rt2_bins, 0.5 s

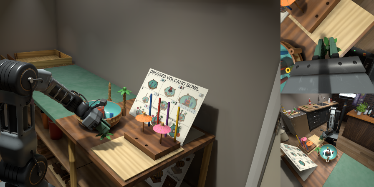R 425 -65 111, 37 -65 -66, -87 -49 -1, 16. Base. Camera -345 -635 668, 82 43 -37, 49 -87 6

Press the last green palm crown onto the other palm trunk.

0 179 177 183 128 129 183 255 128 128 128
